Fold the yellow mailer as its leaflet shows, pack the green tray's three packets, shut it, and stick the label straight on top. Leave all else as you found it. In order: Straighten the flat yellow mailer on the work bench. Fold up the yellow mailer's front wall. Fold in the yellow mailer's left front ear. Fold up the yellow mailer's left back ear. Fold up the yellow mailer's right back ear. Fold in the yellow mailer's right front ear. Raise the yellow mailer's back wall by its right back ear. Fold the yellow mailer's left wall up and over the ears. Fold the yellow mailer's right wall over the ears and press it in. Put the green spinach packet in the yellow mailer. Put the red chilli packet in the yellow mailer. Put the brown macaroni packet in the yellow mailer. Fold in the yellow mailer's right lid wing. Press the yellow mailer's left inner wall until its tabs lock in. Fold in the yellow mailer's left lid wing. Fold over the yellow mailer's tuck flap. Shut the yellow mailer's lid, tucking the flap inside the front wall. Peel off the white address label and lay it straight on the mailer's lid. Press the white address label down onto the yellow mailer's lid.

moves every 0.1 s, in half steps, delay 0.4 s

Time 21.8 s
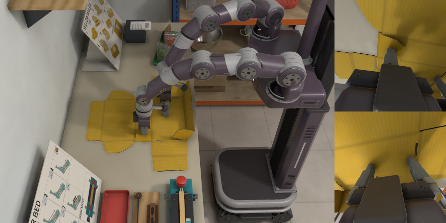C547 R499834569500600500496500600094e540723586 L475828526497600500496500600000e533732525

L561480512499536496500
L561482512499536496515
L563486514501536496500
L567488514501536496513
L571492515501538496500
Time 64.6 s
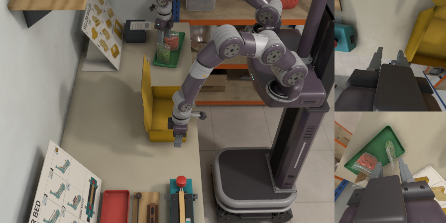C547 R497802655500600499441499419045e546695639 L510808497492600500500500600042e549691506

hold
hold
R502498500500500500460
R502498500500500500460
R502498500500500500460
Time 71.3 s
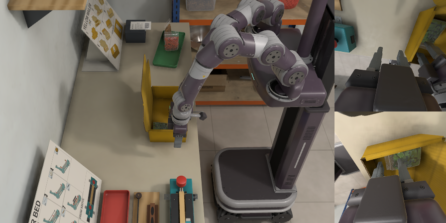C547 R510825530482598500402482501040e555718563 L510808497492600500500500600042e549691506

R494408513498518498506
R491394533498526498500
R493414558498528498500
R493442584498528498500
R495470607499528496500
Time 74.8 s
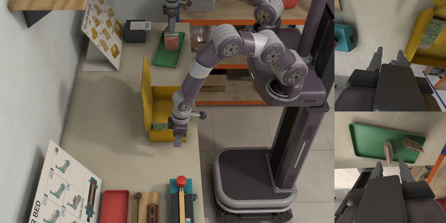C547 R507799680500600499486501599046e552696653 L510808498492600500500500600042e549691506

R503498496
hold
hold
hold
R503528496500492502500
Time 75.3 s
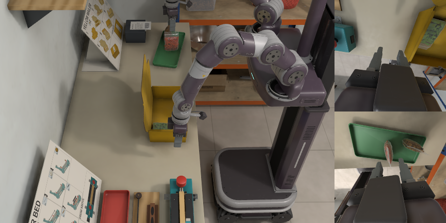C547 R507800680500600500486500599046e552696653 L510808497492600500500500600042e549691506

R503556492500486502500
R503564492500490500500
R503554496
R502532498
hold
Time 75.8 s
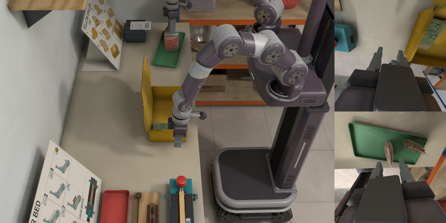C547 R508804679500600499482501598046e551697653 L510808497492600500500500600042e549691506

hold
R502496498502500500460
R502498498502500500460
R502498500500500500472
R502498500
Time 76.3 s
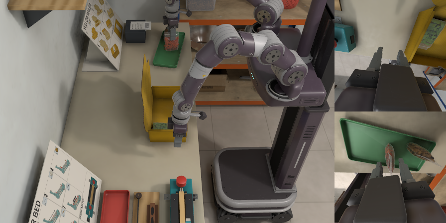C547 R507813679500600499479501598046e549705655 L510808497492600500500500600042e549691506

R502492498500498500500
R503454496501488504500
R502416490505476507500
R499406467507470507500
R499422439507466507500
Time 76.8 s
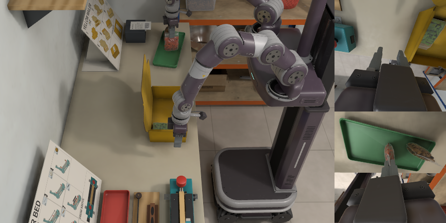C547 R507813679500600500479500598003e549704655 L510808497492600500500500600042e549691506

R497448417507466507500
R495470400505468507500
R494484394505470507500
R495486392505470507500
R497486390503470507500
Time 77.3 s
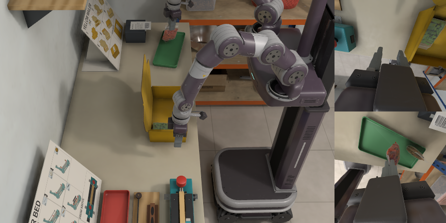C547 R507795670493600504457493590002e554689647 L510808497492600500500500600042e549691506

R497486390503470507500
R497486390505470507500e501480439 Le500502500
R495488390505470507500
R495488390503468507500
R495490390503468507500
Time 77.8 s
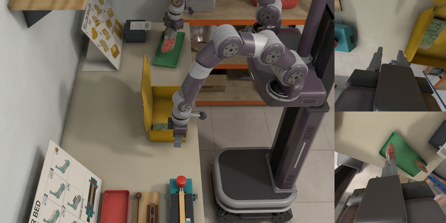C547 R505791643486599507436486575002e556680631 L510808497492600500500500600042e549691506

R495490390505468509500
R495494390505468509500
R497496390505468507500
R495498390505468507500
R495498390505468507500
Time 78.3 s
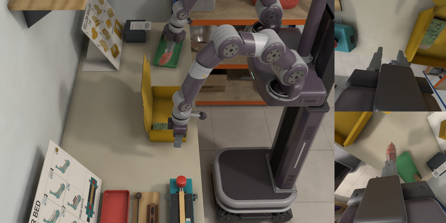C547 R503788615478597507419478555002e558676615 L510808497492600500500500600042e549691506

R495500390503468509500
R495500390503468509500
R495500390505468509500
R495506390505470507500
R494514394505472507500
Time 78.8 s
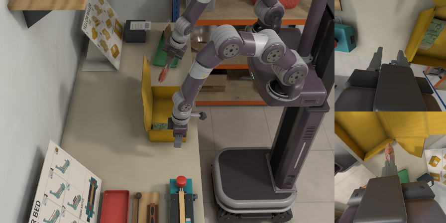C547 R501788587470595505409470529002e560678600 L510808497492600500500500600042e549691506

R490538407503480507500
R487556425499488504500
R490544458
R496516485
hold
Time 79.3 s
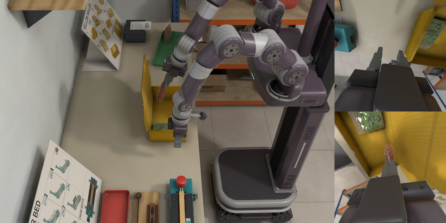C547 R499790559464593502407464504002e560684586 L510808497492600500500500600042e549691506

hold
hold
R502498500
hold
hold
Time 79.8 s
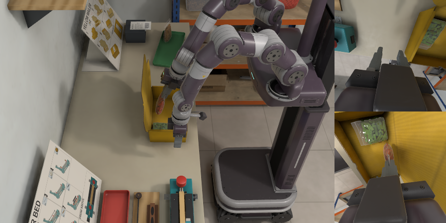C547 R497798552463593500407463501002e557693579 L510808497492600500500500600042e549691506

hold
hold
hold
hold
R486538496
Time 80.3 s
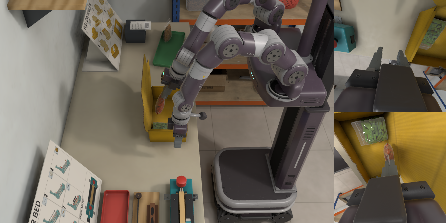C547 R497798551463593500407463501002e558693579 L510808497492600500500500600042e549691506

R473574492
R475582494
R484560498500498502524
R500532500
R514512500500500502527
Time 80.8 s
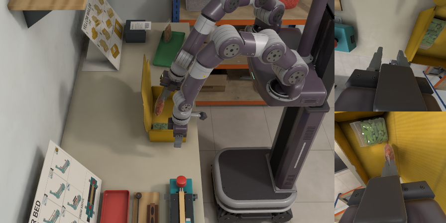C547 R496803551463593500407463501002e556695578 L510808497492600500500500600042e549691506

R526504500
R536510502
R546522501498500498500
R552530502499500496500
R554536502500500486500
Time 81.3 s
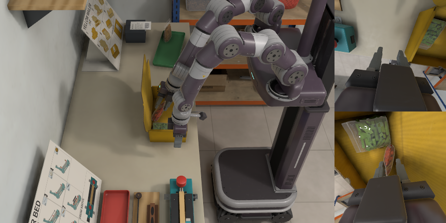C547 R494814550463593500407463501032e552707576 L510808497492600500500500600042e549691506

R548536503500500476508
R536532504501500470500
R526524504501500470500
R516512500499498480500
hold
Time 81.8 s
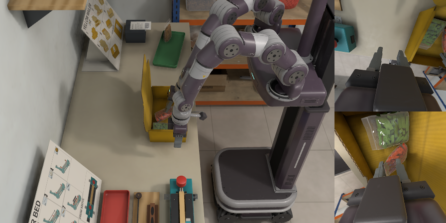C547 R506821550469595500405469501033e555708574 L510808497492600500500500600042e549691506

hold
hold
hold
R502500502
R499476504498502500503
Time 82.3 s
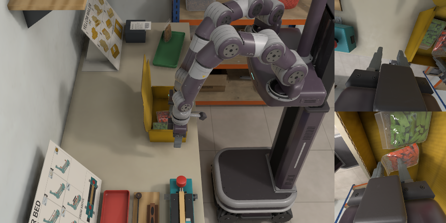C547 R511825550486599500401486500040e550710573 L510808497492600500500500600042e549691506

R497434508498504498500
R493404519498506498503
R492404537500508498500
R493424560500508498500
R493454586501508496500
R494474602501508496500
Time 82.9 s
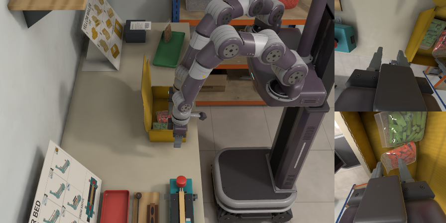C547 R510820550486599499401486502043e551706574 L510808497492600500500500600042e549691506

R495482611501508496500
R497484611500506498500
R497484611500506498500
R497484609502506498500
R497486609502508498500
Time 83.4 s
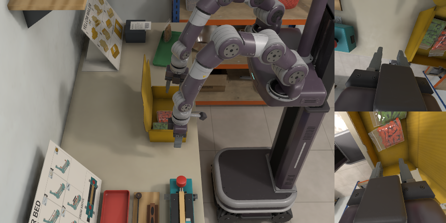C547 R508803567488599500401489508046e552691587 L510808497492600500500500600042e549691506

R497488611502508498500
R495488611502508498500
R495490611502508498500
R497492611502508498500
R497496611502508500500
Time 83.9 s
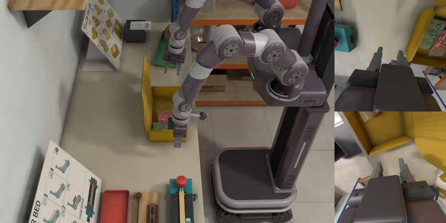C547 R507800595490600500401490514046e551685604 L510808497492600500500500600042e549691506

R495498611502508500500
R495498611504510501500
R497500611504510501500
R497502611504510501500
R497502611502508500500
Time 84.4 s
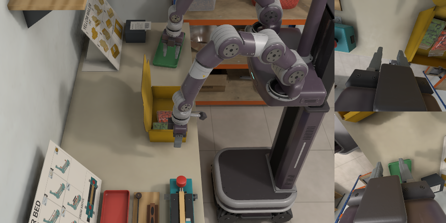C547 R505798623492600500403492521046e551683620 L510808497492600500500500600042e549691506

R497500611502508500500
R497500611504510501500
R497500611504510501500
R497500611504508501500
R497500611504508501500
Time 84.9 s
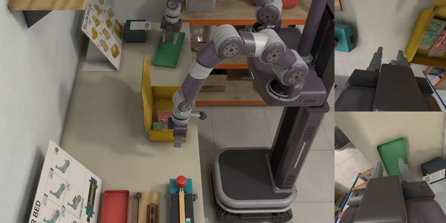C547 R504799651492600502405492529046e551687637 L510808497492600500500500600042e549691506

R497502609504510501500
R497500609504510503500
R497500609504510503500
R499500587
R501500545
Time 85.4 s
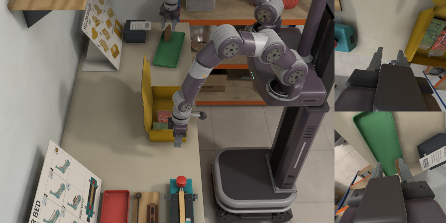C547 R503799679492600504407491536046e552694652 L510808497492600500500500600042e549691506

hold
hold
hold
hold
R502526498499492496500
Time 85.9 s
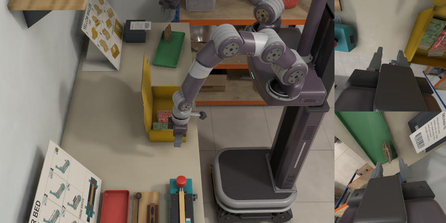C547 R502800702492600505409490541046e553704663 L510808498492600499500501600042e549691506

R502554498497486493500
R502566498497488495500
R500554500
R502532498
R503510496502500500500
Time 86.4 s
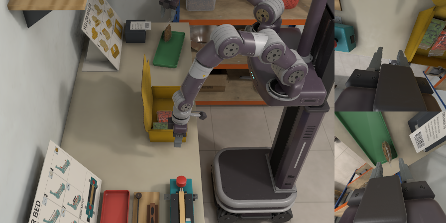C547 R502801702492600505409491539046e552706663 L510808497492600500500500600042e549691506

hold
R502496498500500500460
R502496500500500500460
R502498500500500500472
hold
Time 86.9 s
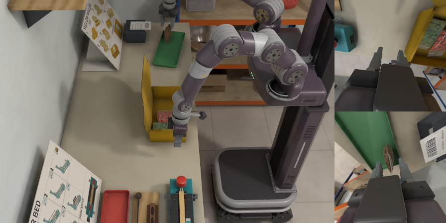C547 R502813702494600504406494534046e550715665 L510808498492600500500500600042e549691506

R503490496
R503452496501498504500
R502414488503494507500
R504404462503492509500
R505422430501490508500
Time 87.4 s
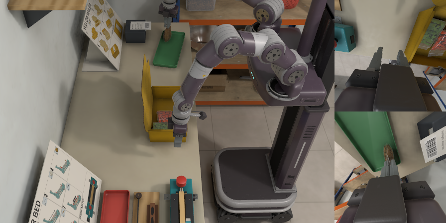C547 R502813702495600504406494534005e550716665 L510808497492600500500500600042e549691506

R505450406499492506500
R503474393499492504500
R503488387499492504500
R503490387499492506500
R505488387497492506500
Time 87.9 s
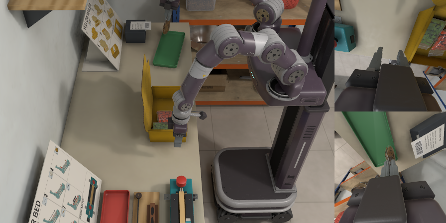C547 R502796695488599506405487529005e554697659 L510808497492600500500500600042e549691506

R506488386497492504500
R504488385499494504500
R503488387499494506500
R504490385499492506500
R506490386497492506500
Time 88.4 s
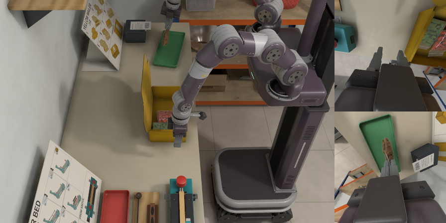C547 R502792667483598505404482523005e556685643 L510808497492600500500500600042e549691506

R506490386497492506500
R504490385499492506500
R502492385499492506500
R500492387499492506500
R500494387499492506500
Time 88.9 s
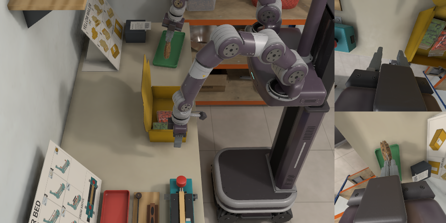C547 R503790638478597505404478517005e557678627 L510808497492600500500500600042e549691506

R498496386499490508500
R496498386501490508500
R496500386500490510500
R494502386500490510500
R491508391498492510500
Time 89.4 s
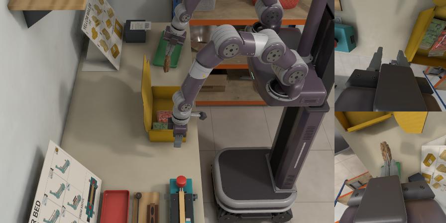C547 R502788609472596504405472511005e560676611 L510808497492600500500500600042e549691506

R488538409499494506500
R486562433499496504500
R491550466
hold
R502500500
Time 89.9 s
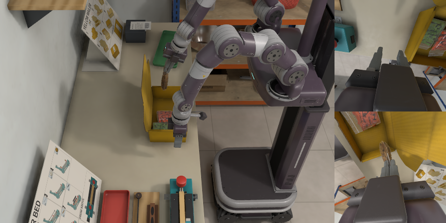C547 R500788580464593503407464503005e562681596 L510808497492600500500500600042e549691506

L504496503
hold
hold
hold
hold
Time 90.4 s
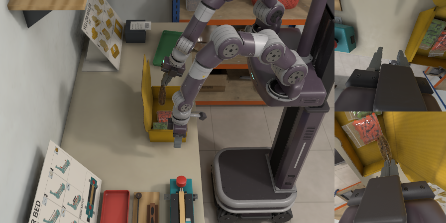C547 R497797571463593502407463501005e558689590 L510808497492600500500500600042e549691506

hold
hold
hold
hold
hold
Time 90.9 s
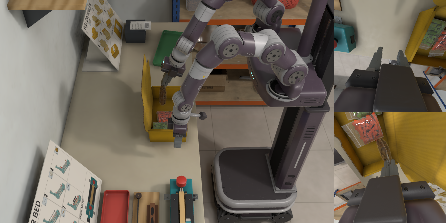C547 R497798571463593502407463501004e558690590 L510808497492600500500500600042e549691506

hold
hold
R500504502
R480536509
R463570515
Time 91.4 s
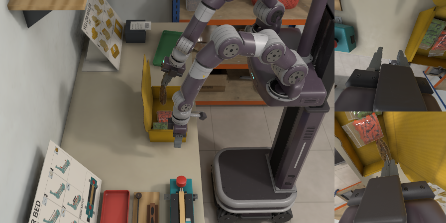C547 R497797571463593502407463501004e558690590 L510808497492600500500500600042e549691506

R465578515
R478560509500498502524
R495532503
R512510502500500502515
R526502500
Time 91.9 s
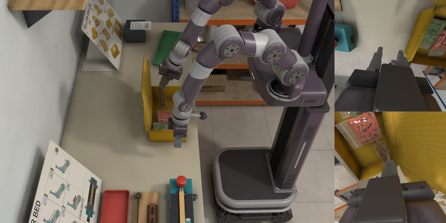C547 R494805572463593502407463501002e553696589 L510808497492600500500500600042e549691506

R540510502
R552522502
R561532501499500496500
R561538501498500486500
R552538502500500476508
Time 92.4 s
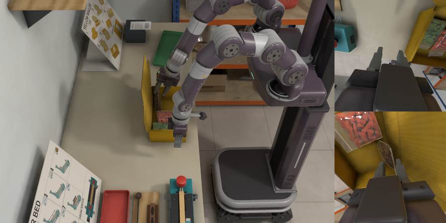C547 R493814573463593502407463501032e552704589 L510808497492600500500500600042e549691506

R540534502501500468500
R528526502501500468500
R516514502499500480500
hold
R506498501
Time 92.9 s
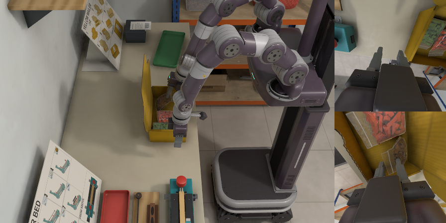C547 R507822573471596502404471501040e554706588 L510808497492600500500500600042e549691506

hold
hold
hold
hold
hold
